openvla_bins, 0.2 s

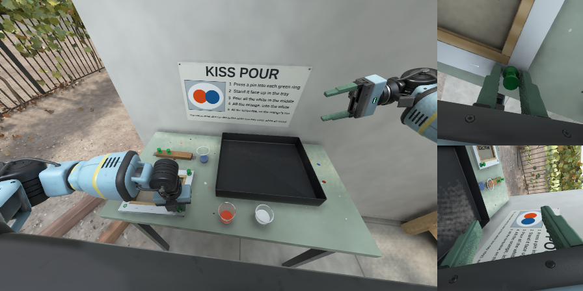R 348 -125 465, -94 20 29, -34 -69 -64, 80. L -148 233 543, 0 72 69, 100 -5 6, 25. Base. Head 6 44. Camera 579, 0 -72 -69

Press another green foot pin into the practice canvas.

128 128 128 128 128 128 185 128 128 128 128 128 128 82 128 128 128 128 128
